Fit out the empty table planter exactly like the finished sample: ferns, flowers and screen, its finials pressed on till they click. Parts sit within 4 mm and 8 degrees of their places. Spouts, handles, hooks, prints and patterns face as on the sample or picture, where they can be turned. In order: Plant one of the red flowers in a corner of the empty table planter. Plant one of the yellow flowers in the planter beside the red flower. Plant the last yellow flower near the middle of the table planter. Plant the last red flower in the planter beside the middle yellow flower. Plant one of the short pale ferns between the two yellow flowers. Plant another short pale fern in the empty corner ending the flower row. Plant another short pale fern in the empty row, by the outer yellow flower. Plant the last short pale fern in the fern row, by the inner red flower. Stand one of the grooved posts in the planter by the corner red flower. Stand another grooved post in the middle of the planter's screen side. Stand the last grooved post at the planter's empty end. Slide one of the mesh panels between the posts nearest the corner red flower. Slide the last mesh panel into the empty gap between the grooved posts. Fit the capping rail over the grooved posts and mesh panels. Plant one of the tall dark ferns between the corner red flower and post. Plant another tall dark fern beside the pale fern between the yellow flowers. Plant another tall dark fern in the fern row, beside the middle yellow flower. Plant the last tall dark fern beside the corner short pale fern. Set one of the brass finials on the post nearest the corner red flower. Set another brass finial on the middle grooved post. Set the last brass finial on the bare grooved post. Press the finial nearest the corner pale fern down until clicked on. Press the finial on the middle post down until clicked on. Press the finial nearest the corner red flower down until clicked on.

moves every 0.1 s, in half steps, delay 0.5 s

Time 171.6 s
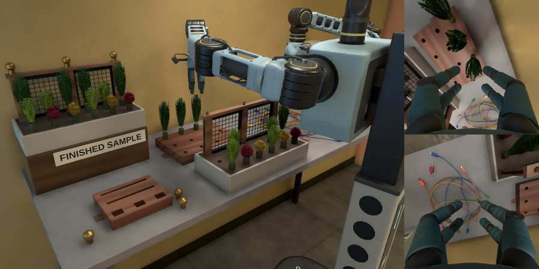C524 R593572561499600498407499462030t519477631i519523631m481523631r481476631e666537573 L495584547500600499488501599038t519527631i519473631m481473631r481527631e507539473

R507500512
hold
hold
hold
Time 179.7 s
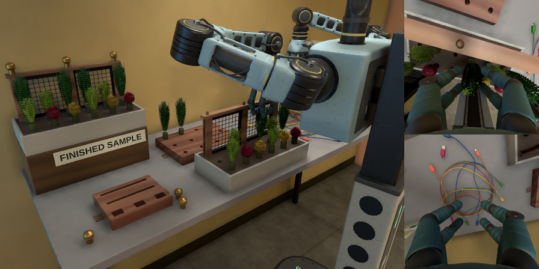C524 R599572577500600499407500462030t519477631i519523631m481523631r481476631e671540571 L551586496500600500561500579035t519526631i519475631m481474631r481526631e494524445

L502446498
L490440502500502500500
L469440515498504498500
L439452531498506500500
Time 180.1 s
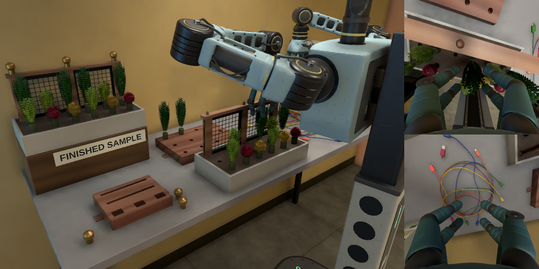C524 R599572577500600499407500462030t519477631i519523631m481523631r481476631e671540571 L551585496500600500561500579038t519527631i519473631m481472631r481527631e495523445

L410468548500510500500e493506484
L391486557500512500500e491514488
L379498564500514500500e492520496
L375506566500514502500e494522506
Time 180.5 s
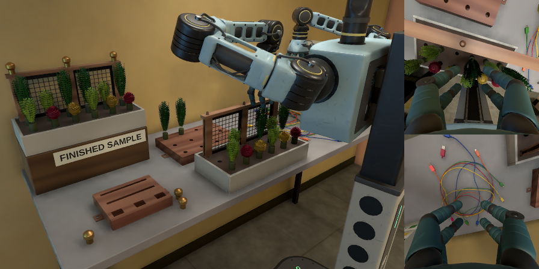C524 R599572577500600499407500462030t519477631i519523631m481523631r481476631e671540571 L549576497500600500562500578038t519527631i519473631m481473631r481527631e495520443

L373510566502514502500e497522514
L373510566502514502500
L373510566502514502500
L373510568502514502500
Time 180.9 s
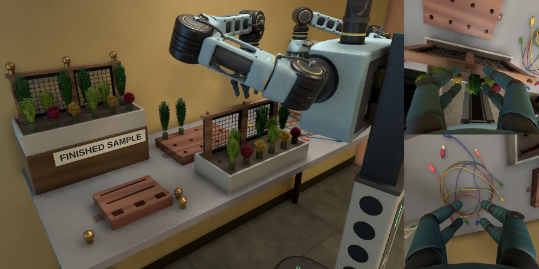C524 R599572577500600499407500462030t519477631i519523631m481523631r481476631e671540571 L533572506501600499567500574038t519527631i519473631m481473631r481527631e494522441

L373510568502514504500
L375514568502512504500
L377518566502512504500
L391530557502512504500
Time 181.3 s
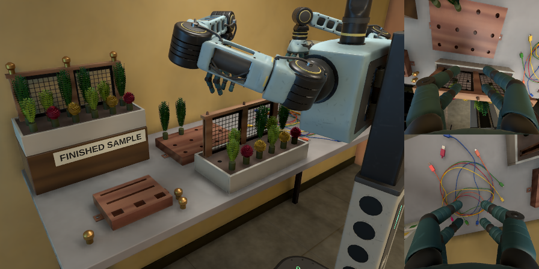C524 R599572577500600499407500462030t519477631i519523631m481523631r481476631e671540571 L512573518502600499573500569038t519527631i519473631m481473631r481527631e494526444

L414546544502510504500
L441560529
L469566515
L486562505
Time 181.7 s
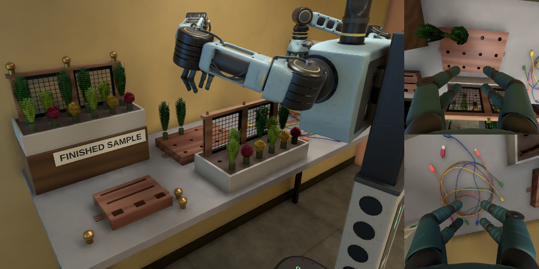C524 R599572577500600499407500462030t519477631i519523631m481523631r481476631e671540571 L492575530502600499577499563038t519527631i519473631m481473631r481527631e496529454

L496552500
L500540498
L502528498
L502518496
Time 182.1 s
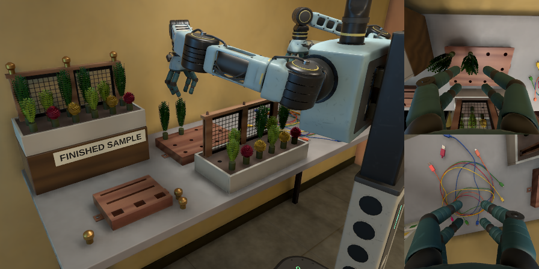C524 R599572577500600499407500462030t519477631i519523631m481523631r481476631e672540571 L480583536501600499580500560038t519527631i519473631m481473631r481527631e500534462

hold
hold
hold
hold
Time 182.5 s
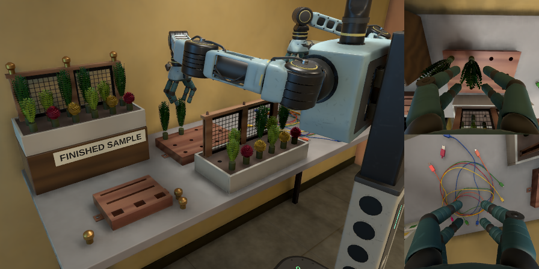C524 R599572577500600499407500462030t519477631i519523631m481523631r481476631e672540571 L480591536500600500580500560038t519527631i519473631m481473631r481527631e499537462

Lt500495500i500505500m500505500r500495500
L500498496
Lt500495500i500505500m500505500
Lt500495500i500505500m500505500r500495500
Lt500495500i500505500m500505500r500496500
Lt500495500i500505500m500505500r500496500
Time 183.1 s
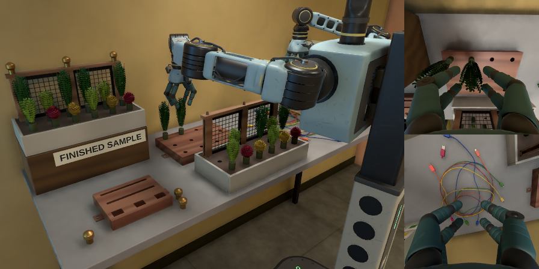C524 R599572577500600499407500462030t519477631i519523631m481523631r481476631e672540571 L480592536500600500580500560038t519527631i519473631m481473631r481527631e499538462

Lt500501500i500501500m500501500r500496500
L500496498t500499499i500502499m500503499r500499499
L500482498t500495499i500507498m500507498r500495499
L500464496t500495499i500506498m500506498r500496499
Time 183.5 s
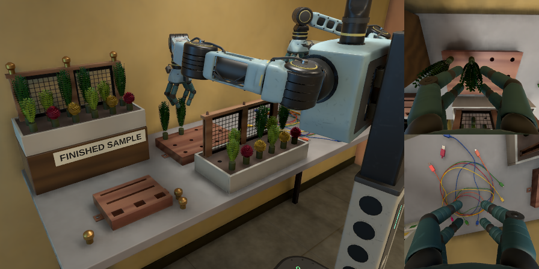C524 R599572577500600499407500462030t519477631i519523631m481523631r481476631e672540571 L480592536500600500580500560026t519521631i519478631m481479631r481521631e499538462

L502448496
L504436494r500496499
L515418485
L529404475
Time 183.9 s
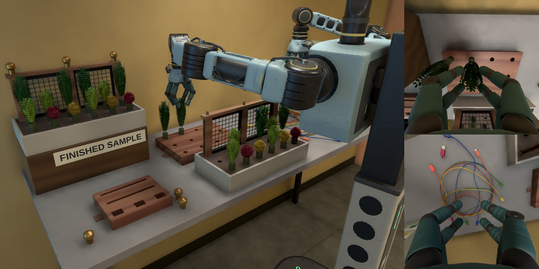C524 R599572577500600499407500462030t519477631i519523631m481523631r481476631e672540571 L480592536500600500580500560024t519520631i519480631m481480632r481520631e499537462

L550398456e490444458
L567400441e485446441
L583410428
L590418422m500506498r500495498
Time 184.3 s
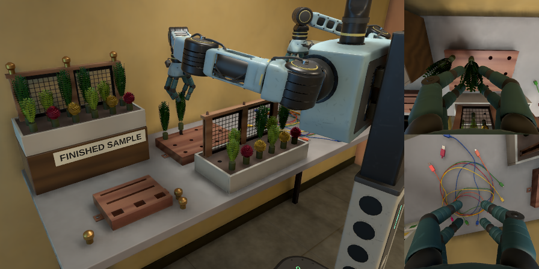C524 R599572577500600499407500462030t519477631i519523631m481523631r481476631e672540571 L480584536500600500580500560022t519519631i519481631m481481631r481519631e499533461

L594424417
L596424417
L596424415
L596424415e509450445
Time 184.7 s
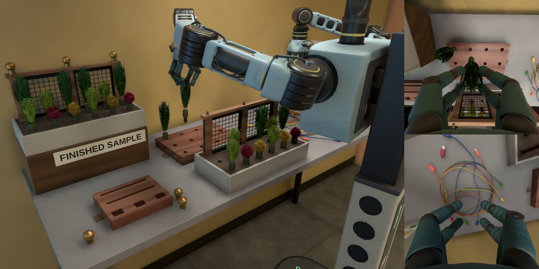C524 R599572577500600499407500462030t519477631i519523631m481523631r481476631e672540571 L488567530499600500580500560022t519519631i519481631m481481631r481519631e497524452

L596426415e516446447
L596426417e518450453
L598426417e522450455
L596430417e528448455
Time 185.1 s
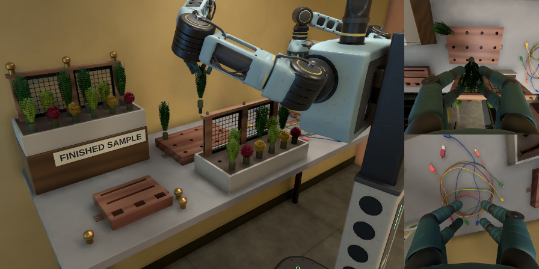C524 R599572577500600499407500462030t519477631i519523631m481523631r481476631e672540571 L503555517499600501580500560022t519519631i519481631m481481631r481519631e495519442

L594448419e526454455
L587472424
L569518441
L548562458
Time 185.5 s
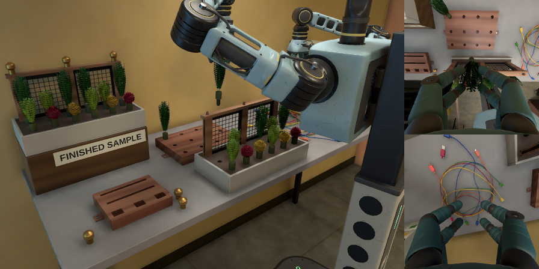C524 R599572576500600499407500462030t519477631i519523631m481523631r481476631e671540571 L519542504499600501580500560022t519519631i519481631m481482631r481519631e498510433

L525602477
L511624487e475538489
L504636494e474542493
L504634494500500498500e472550501
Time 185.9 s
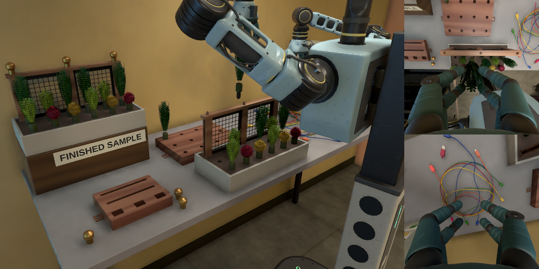C524 R599572576500600499407500462030t519477631i519523631m481523631r481476631e671540571 L534535491499600501580500560022t519519631i519481631m481482631r481519631e501505426

L504620494
L504600496
L502574496
L502554496
